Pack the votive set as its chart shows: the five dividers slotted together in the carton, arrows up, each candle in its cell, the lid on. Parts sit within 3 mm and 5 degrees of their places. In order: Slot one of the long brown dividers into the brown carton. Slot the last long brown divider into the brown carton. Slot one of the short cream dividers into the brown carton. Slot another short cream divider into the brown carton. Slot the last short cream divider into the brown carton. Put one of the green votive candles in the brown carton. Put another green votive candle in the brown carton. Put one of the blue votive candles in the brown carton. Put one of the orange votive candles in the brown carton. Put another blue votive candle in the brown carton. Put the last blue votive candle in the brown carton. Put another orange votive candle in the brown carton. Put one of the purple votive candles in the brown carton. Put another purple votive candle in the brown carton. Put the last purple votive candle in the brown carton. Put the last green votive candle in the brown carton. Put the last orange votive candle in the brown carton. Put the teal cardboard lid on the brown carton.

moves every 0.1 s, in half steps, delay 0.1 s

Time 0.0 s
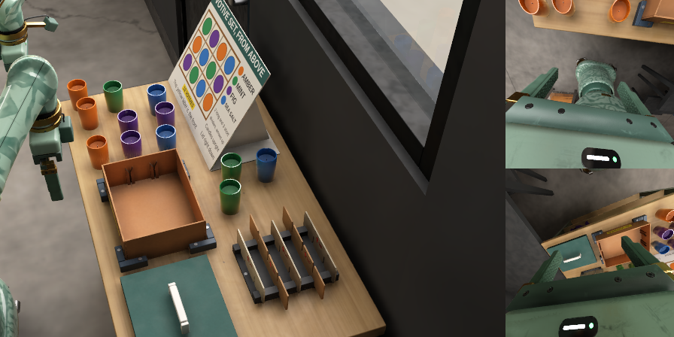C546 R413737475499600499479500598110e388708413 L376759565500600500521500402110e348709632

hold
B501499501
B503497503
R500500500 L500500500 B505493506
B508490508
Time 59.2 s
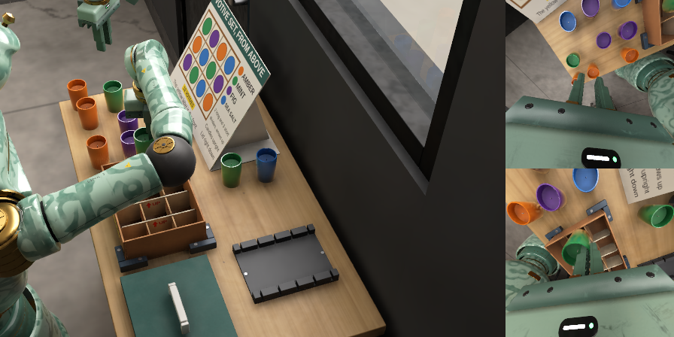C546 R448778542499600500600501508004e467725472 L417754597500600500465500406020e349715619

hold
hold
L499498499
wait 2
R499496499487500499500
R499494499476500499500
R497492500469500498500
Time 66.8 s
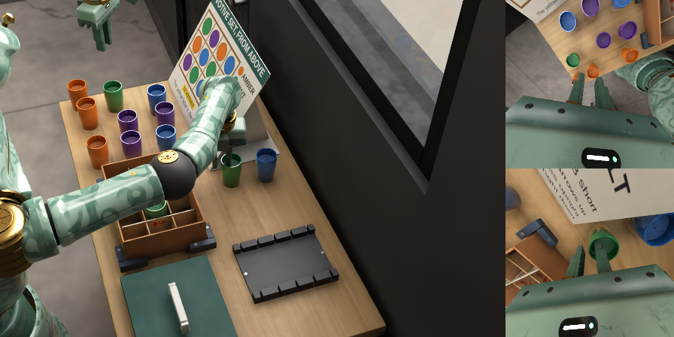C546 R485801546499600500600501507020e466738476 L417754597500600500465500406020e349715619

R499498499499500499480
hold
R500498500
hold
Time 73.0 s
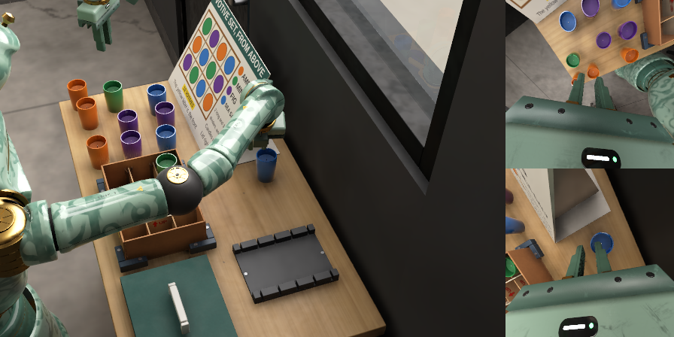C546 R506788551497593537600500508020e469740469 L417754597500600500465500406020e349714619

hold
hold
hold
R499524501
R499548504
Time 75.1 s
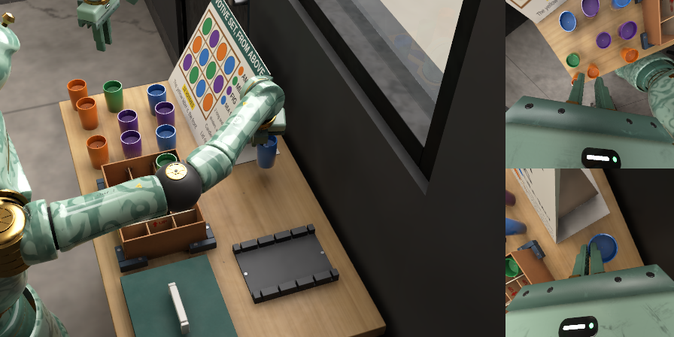C546 R506781551497593537600500508005e469736469 L417754597500600500465500406020e349714619

R455438449
R439466431
R432486424
R427496423
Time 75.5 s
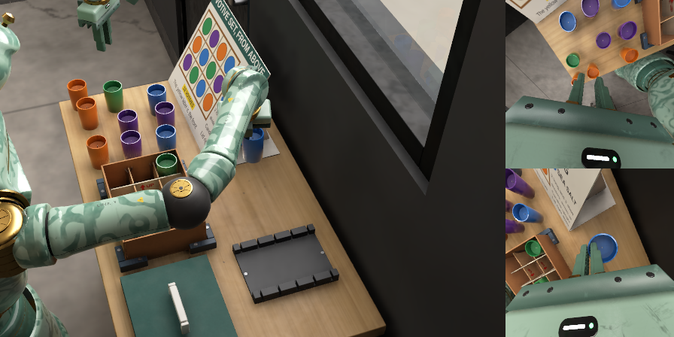C546 R494773538498593537600499507005e475733448 L417754597500600500465500406020e349714619

R427498423
R429498421e501514415
R430500423e495514418
R429500421
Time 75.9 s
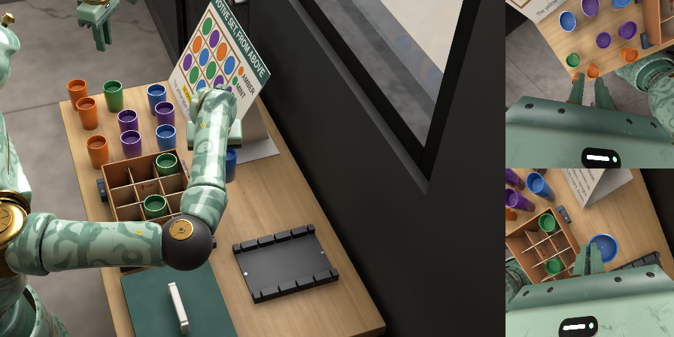C546 R479773521497593537600500507005e475735429 L417754597499600500465500406020e349715619

R430498423
R433504428
R442508436
R459514456
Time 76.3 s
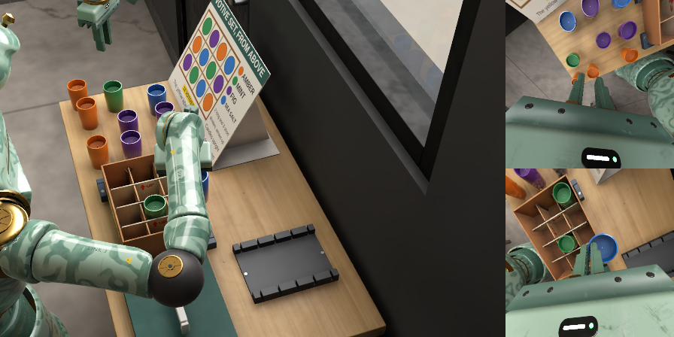C546 R465774505497593537600500508005e471736413 L417754597500600500465500406020e349715619

R477518475
R488512489
R496504496
hold
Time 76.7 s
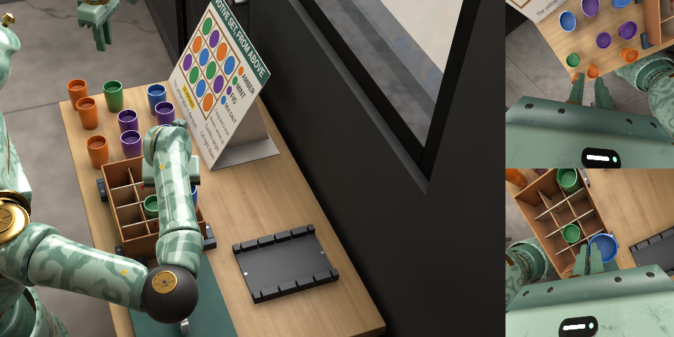C546 R462776502496593536600501508005e470737410 L417754597500600500465500406020e349715619

hold
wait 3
R500516503
R502536504
R500554503
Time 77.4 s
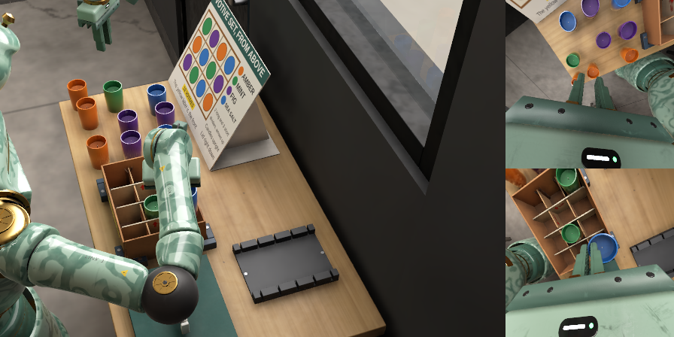C546 R462780502496593536600501508005e470739411 L417754597500600500465500406020e349715619

R499562499
R499560499
R499554499
R499544499
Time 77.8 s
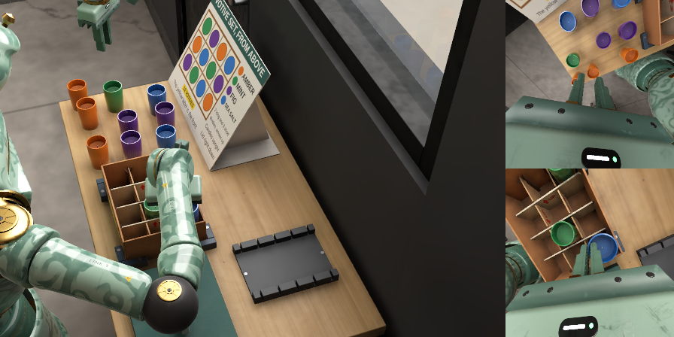C546 R462795502496593536600501508005e470746410 L417754597500600500465500406020e349715619

R500532497
R500518497
R499508499500500500510
R497500500500500500508
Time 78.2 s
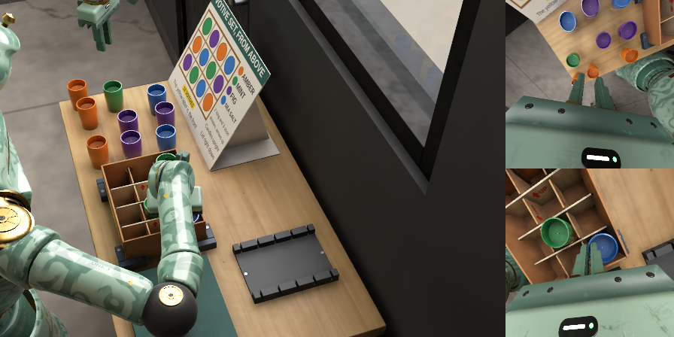C546 R462799502496593536600501508015e470748410 L416754597500600500465500406020e349715619

hold
hold
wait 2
R500468497 L496524472
R501440487499498499500 L493550444500498500500
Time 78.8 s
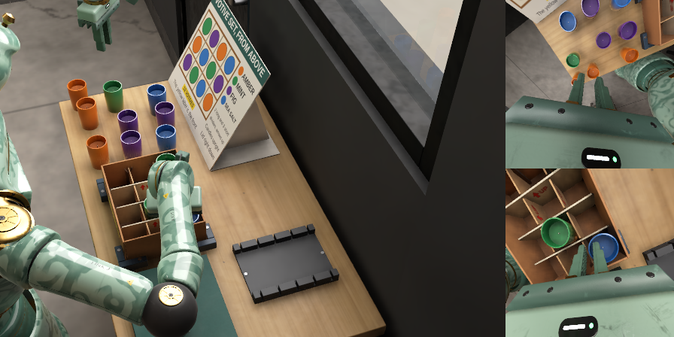C546 R462798502496593536600501508013e470747409 L417755597500600500465500406020e350715620

R502440458491494497500 L490564427500496500500
R504456426486490495527 L489568418
R503476407483488495500 L491572417499498499500
R505492399480488495500 L491574420499496499500
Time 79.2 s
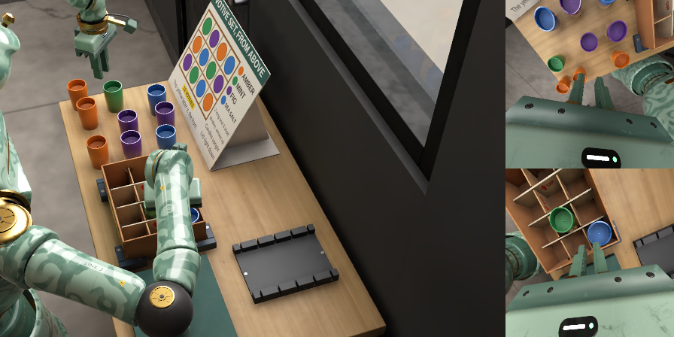C546 R463787488498596528599498514040e466740400 L415771578500600500467500406020e356719620

R504498397479488496500 L491574428
R506500395477486498500 L493572441499498499500
R506502395477486498500 L495560462
R504502397477486498500 L497544483
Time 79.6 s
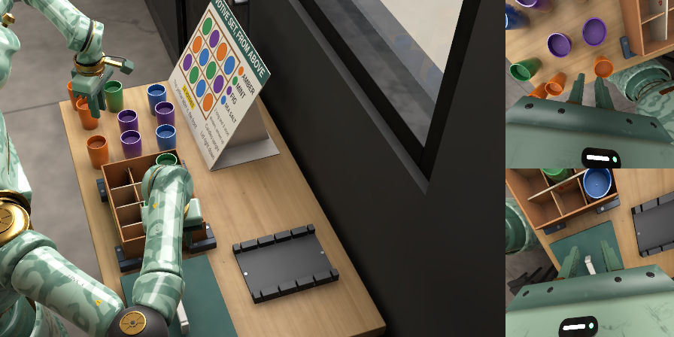C546 R465786469498599516597498523040e456738387 L413785566500600500469500405020e364724619

R503504407480486498500 L498522496
R502508419483488498500 L499506499500500500500
R501512441486492498500
R501516465490496499500
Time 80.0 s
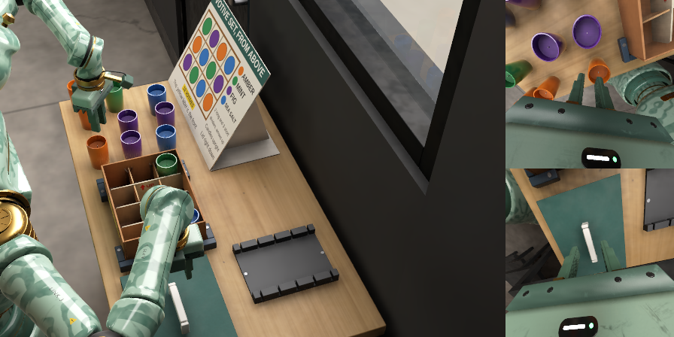C546 R466788451500600503595499532040e447738378 L413789565500600500469500405020e365726619

R501512484
R500504494
hold
hold
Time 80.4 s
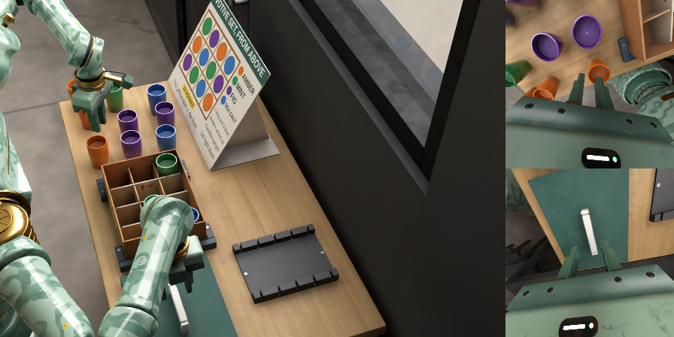C546 R466790447500600500594500533040e446738377 L413789565500600500469500405020e365726619

hold
L499528501
L500556503
L500556503
L499540501
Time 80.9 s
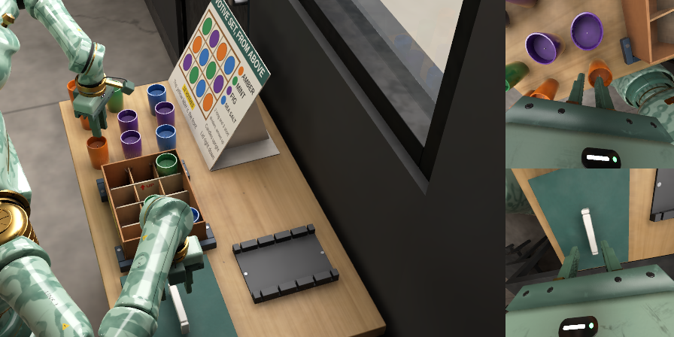C546 R466790447500600500594500533040e446738377 L413797565500600500469500405020e366732619

L497522500
hold
hold
L499498499500500500480
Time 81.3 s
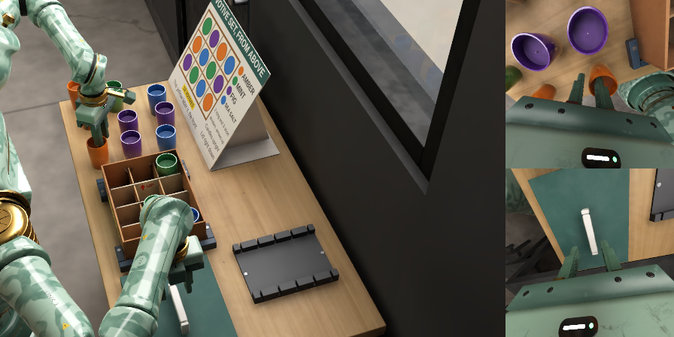C546 R466790447500600500594500533040e446738377 L413801566500600500469500405020e366734620

hold
hold
hold
hold
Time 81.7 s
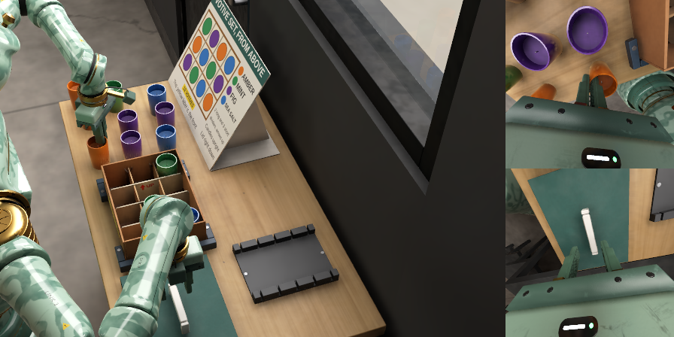C546 R466790447500600500594500533040e446738377 L413801565500600500469500405004e366734620

hold
L500466500
L500432500
L499410499
L500404494
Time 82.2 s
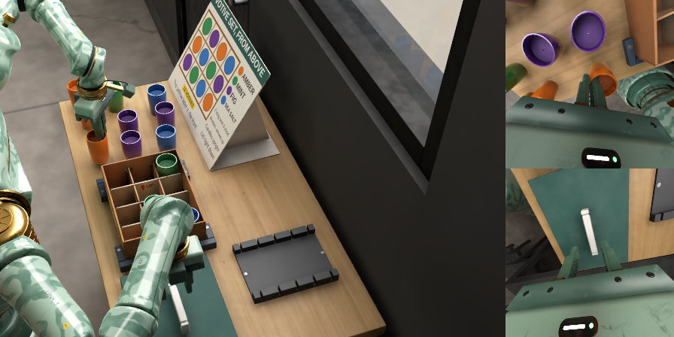C546 R466790447500600500594500533040e446738377 L413792566500600500469500405004e365726619

L511414471
L523434441
L533460421
L537482411
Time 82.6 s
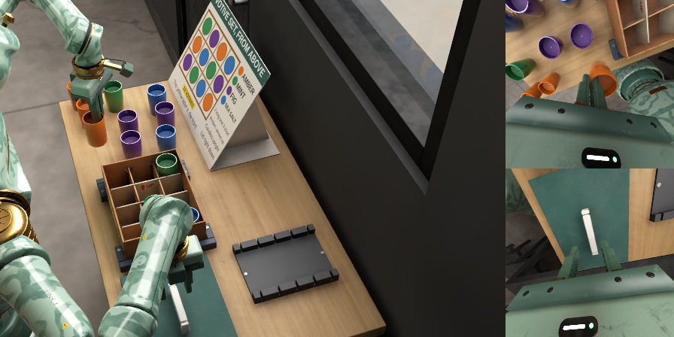C546 R466790447500600500594500533040e446738377 L417776557500600500469500405004e374714612

L539494410
L539498407
L539498407
L539498407
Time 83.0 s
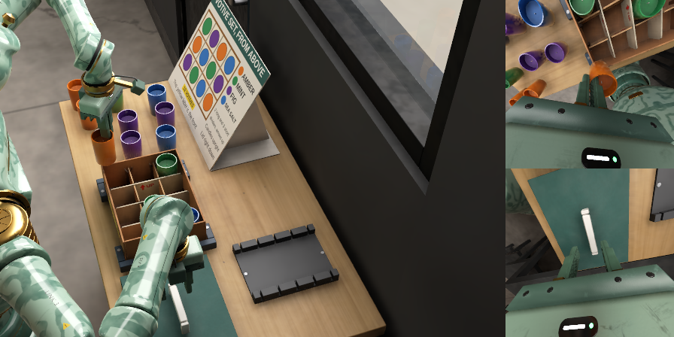C546 R466790448500600500594500533040e446738377 L425775537499600500469500405004e392710597

L539498407e565500423
L539498407
L540498406
L539498407
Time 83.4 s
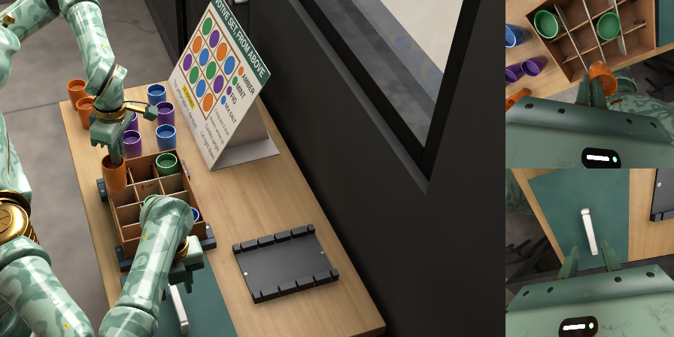C546 R466790447500600500594500533040e446739377 L434775517499600500469500405004e405709579

L536502416
L531506427
L523512450
L513516471
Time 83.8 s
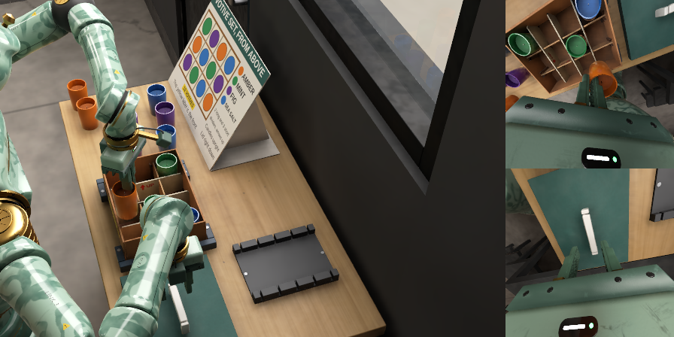C546 R466790447500600500594500533040e446738377 L442776499500600500469500405004e411710564

L505512489
hold
hold
hold
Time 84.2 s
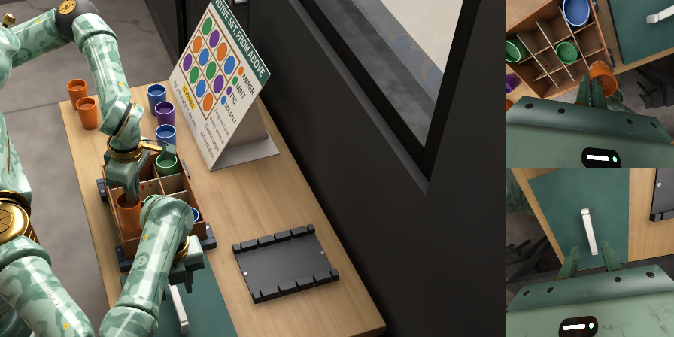C546 R466790447500600500594500533040e446739377 L443778498500600500469500405004e412712563

L500498500
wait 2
L501514499
L506534497
L506552497
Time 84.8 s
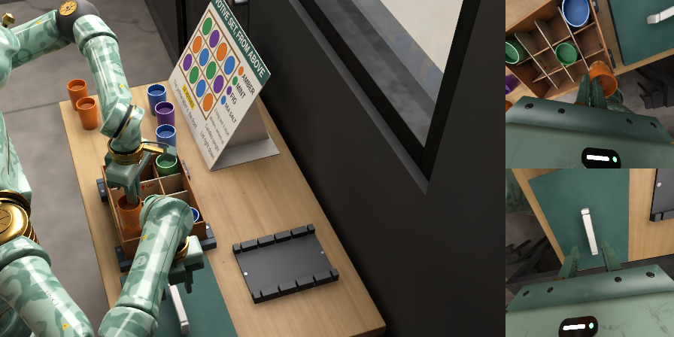C546 R466790447500600500594500533040e446738377 L443782497500600500469500405004e413714562

L501562499
L499562501
L499554501
L500542500
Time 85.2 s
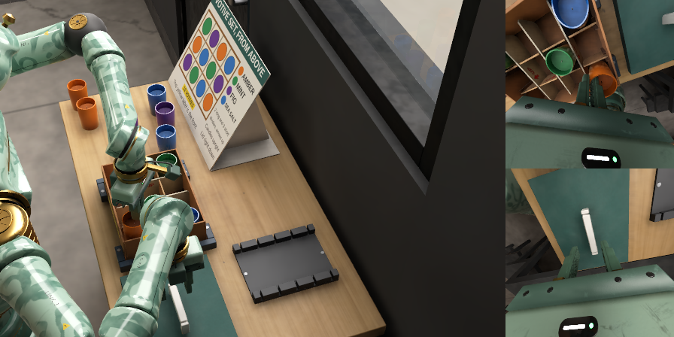C546 R466790447500600500594500533040e446739377 L444795497500600500469500405004e416722562

L499532499
L497518500
L497508500500500500510
hold
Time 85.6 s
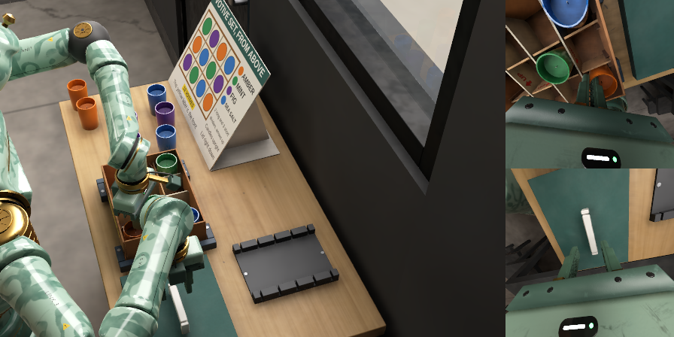C546 R466790447500600500594500533040e446738377 L444800497500600500469500405014e417725562

hold
L500498500
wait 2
L499464504
L499434513
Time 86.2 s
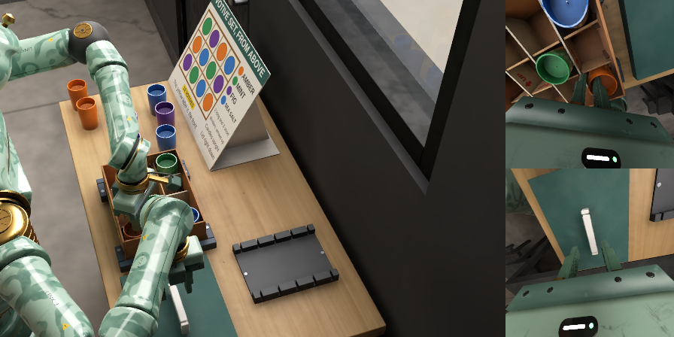C546 R466790447500600500594500533040e446739377 L444797498500600500469500405014e416724562

L504434542
L509452575500500500506
L511474596
L510490603
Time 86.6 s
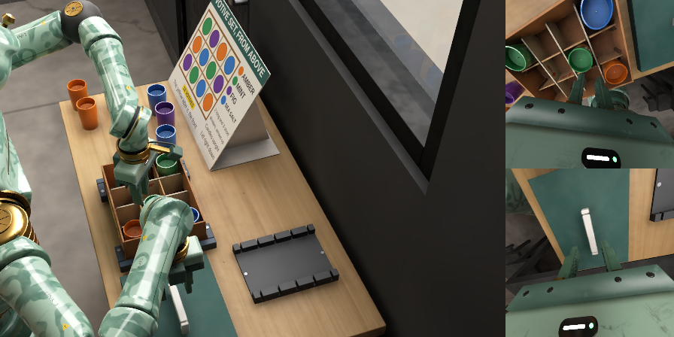C546 R466790447500600500594500533040e446739377 L445787512501600499469500405020e411718574

L510498603e467518579
L510500603e464518573
L511500604
L511500604
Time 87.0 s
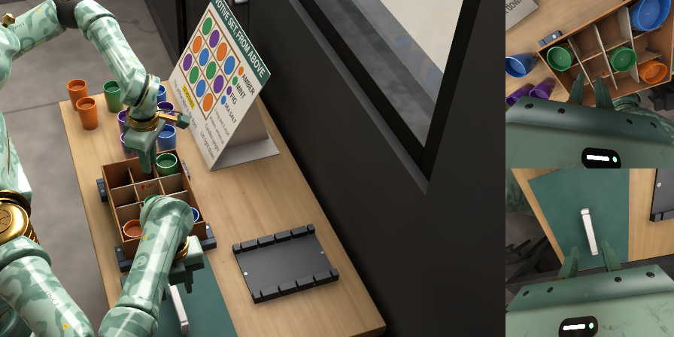C546 R466790447500600500594500533040e446738377 L448787535500600499469499405020e402721591

L513500603
L513498603
L510498603
L511500602
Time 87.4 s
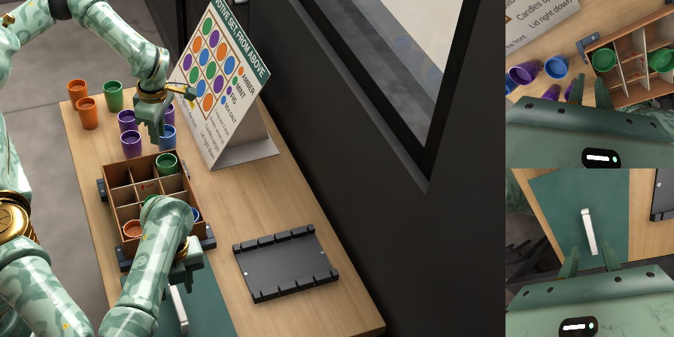C546 R466790447500600500594500533040e446738377 L450787557500600499469499405020e393724602

L511502593
L509506583
L506512561501500499500
L504514534
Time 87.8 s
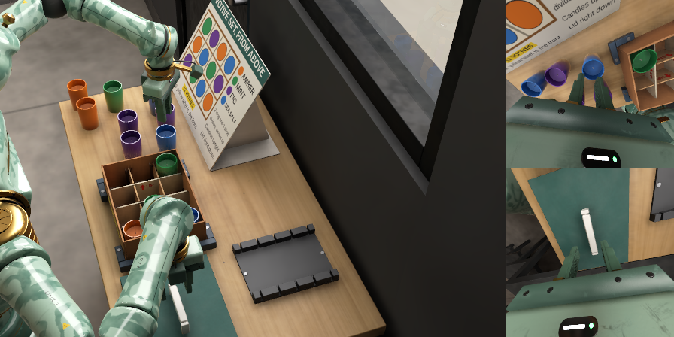C546 R466790448500600500594500533040e446738377 L452789576500600500469500405020e387728608

L503508514
hold
hold
hold
hold
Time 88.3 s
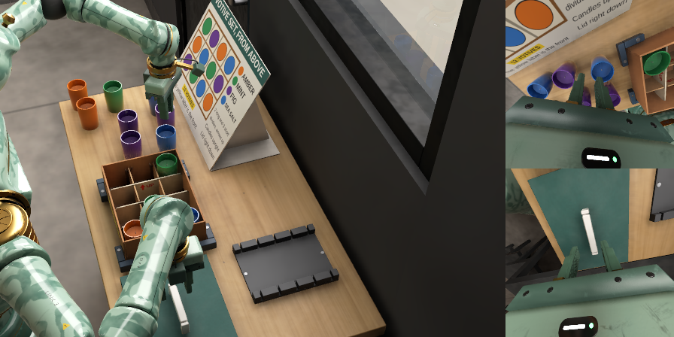C546 R466790447500600500594500533040e446738377 L453790577500600500469500405020e387729608

hold
L497500500
hold
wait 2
L504526493
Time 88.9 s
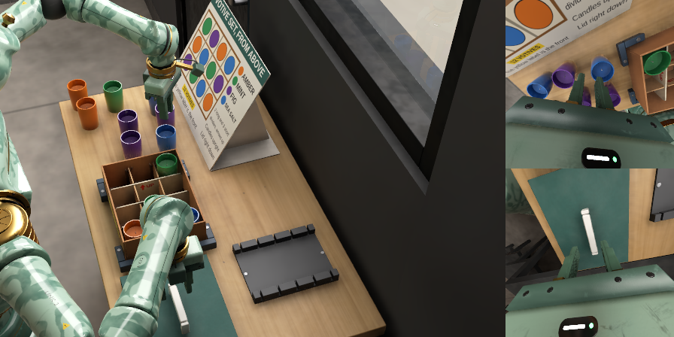C546 R466790447500600500594500533040e446738377 L452790577500600500469500405020e387729608

L508554488
L507556493
L501540499
L497522500
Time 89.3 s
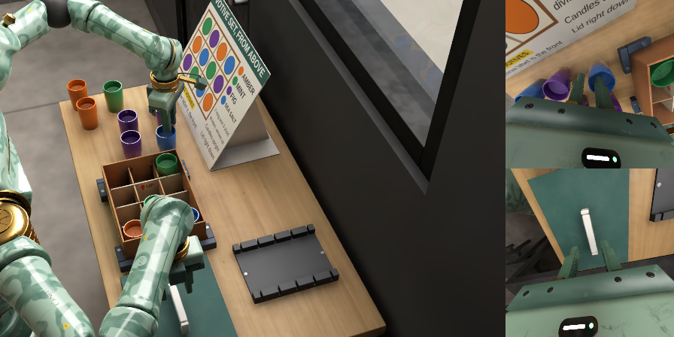C546 R466790447500600500594500533040e446738377 L454801576500600500469500405020e389735607

hold
hold
L500498500500500500480
hold
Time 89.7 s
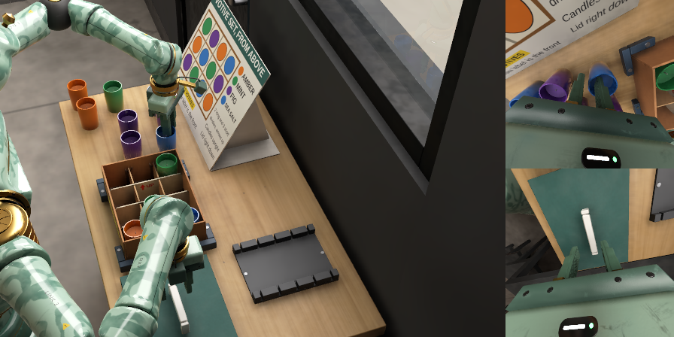C546 R466790447500600500594500533040e446738377 L453802576500600500469500405004e389736607

hold
hold
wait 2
L499464499
L499428499
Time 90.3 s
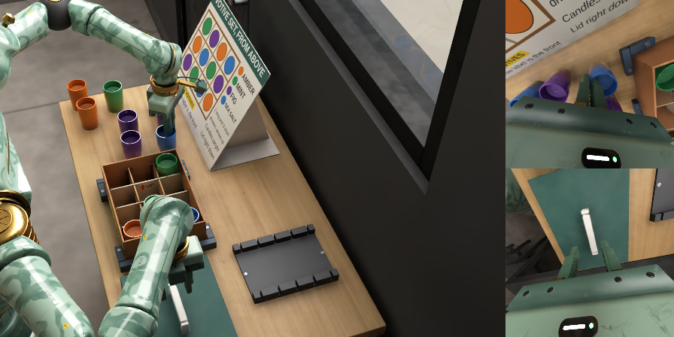C546 R466790448500600500594500533040e446739377 L454799576500600500469500405004e389734607

L499404499
L497398494
L491412466
L483434437
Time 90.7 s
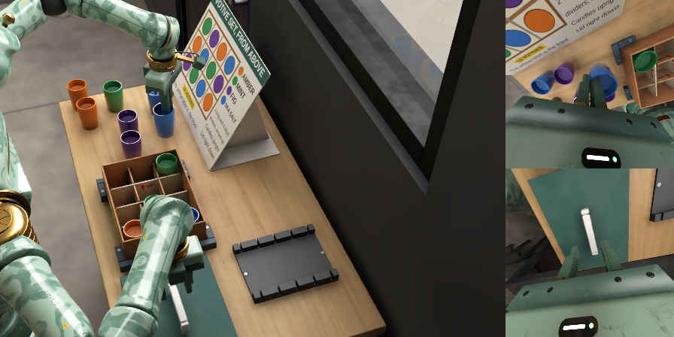C546 R466790448500600500594500533040e446738377 L452778571501600500469500405004e388722606

L478462413
L475484402
L475496399
L476498397
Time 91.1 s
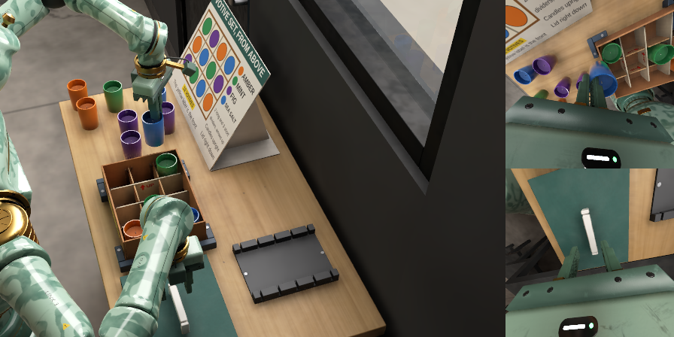C546 R466790447500600500594500533040e446738377 L448775553500600500469501405004e393715599

L476498397
L475498399
L473498397
L475498399
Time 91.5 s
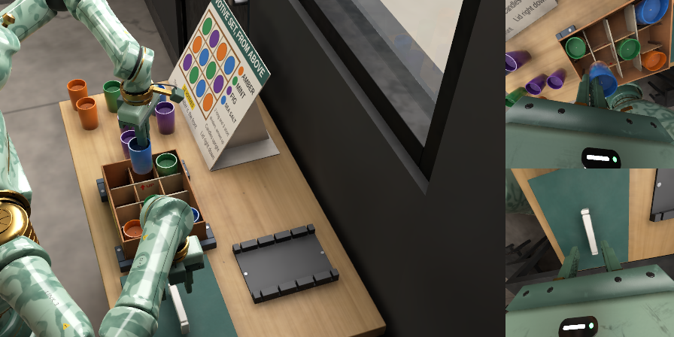C546 R466790447500600500594500533040e446738377 L443774530500600500469500405004e400711588

L478502407
L481506418
L486512442
L491516466
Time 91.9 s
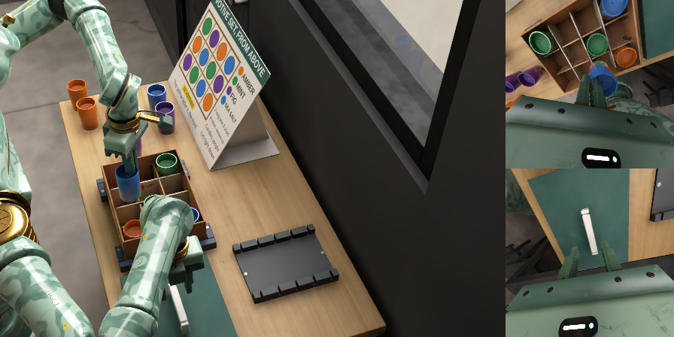C546 R466790447500600500594500533040e446738377 L439777512500600500469500405004e406709576

L494512486
hold
hold
L500498500
hold
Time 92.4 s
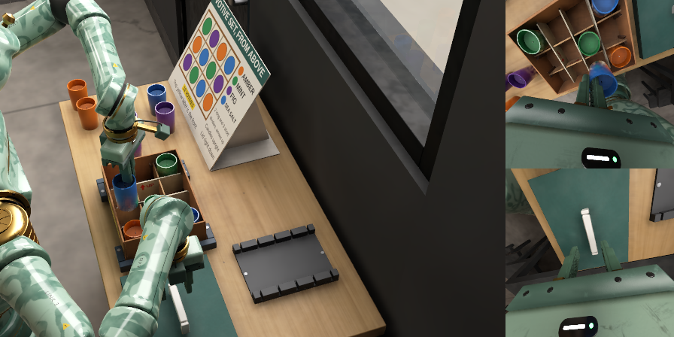C546 R466790447500600500594500533040e446738377 L439778511500600500469500405004e407709575

hold
hold
L497516500
L496538499
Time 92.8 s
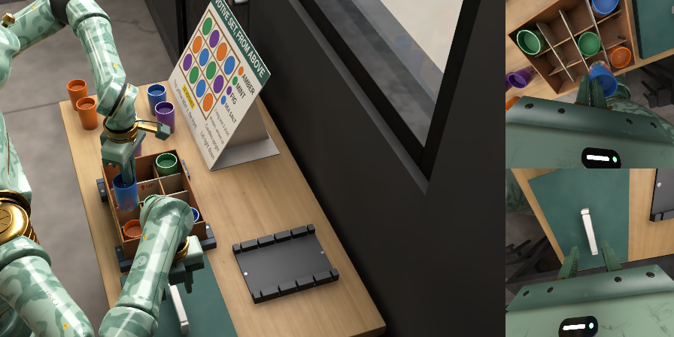C546 R466790447500600500594500533040e446738377 L439779511500600500469500405004e407710575

L499556499
L500562500499500501500
L500560500
L500552500500500500500
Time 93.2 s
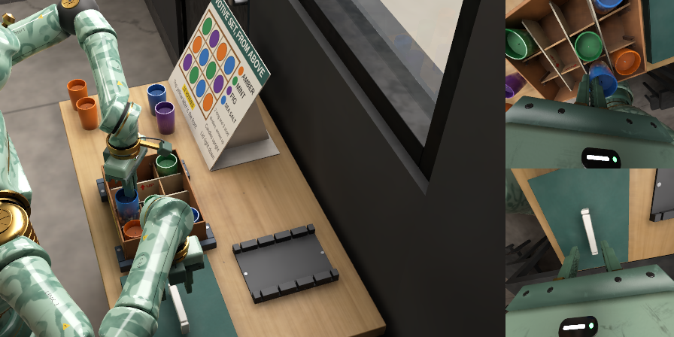C546 R466790447500600500594500533040e446738377 L439794511499600499469499405004e411719575

L497542500
L497532500
L500518500
L500506500500500500510
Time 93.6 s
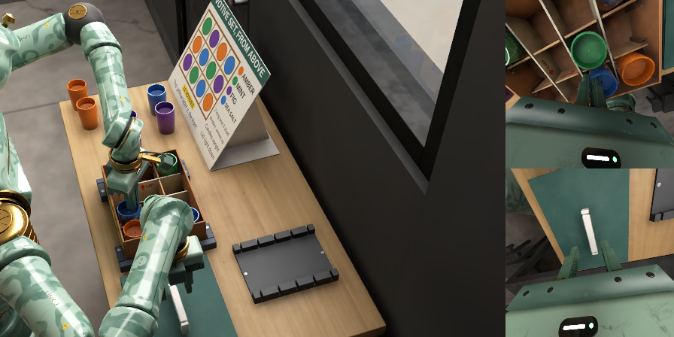C546 R466790447500600500594500533040e446738377 L439800511500600500469500405005e412723575

L499500499
hold
hold
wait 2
L499464504
